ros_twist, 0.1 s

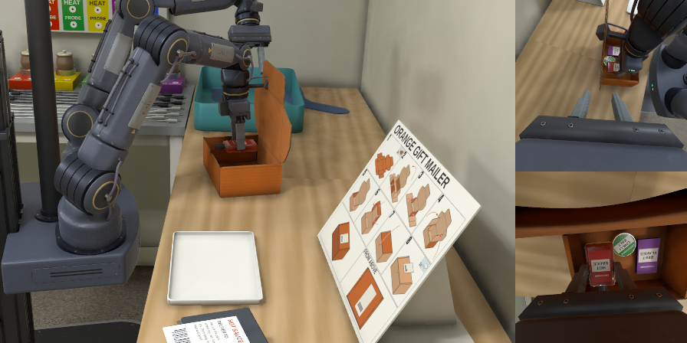R 443 48 82, 7 0 -100, 2 -100 1, 50. L 510 189 237, 0 -56 -83, -100 -2 1, 40. Base. Camera 84 -1623 677, 22 90 -37, 97 -23 3

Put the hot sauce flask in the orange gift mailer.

right_twist: {linear: {x: -0.003, y: -0.002, z: -0.141}, angular: {x: 0.00, y: 0.00, z: 0.00}}
right_gripper: {position: 0.043}
left_twist: {linear: {x: 0.000, y: 0.000, z: 0.000}, angular: {x: 0.00, y: 0.00, z: 0.00}}
left_gripper: {position: 0.040}
cmd_vel: {linear: {x: 0.000, y: 0.000}, angular: {z: 0.00}}
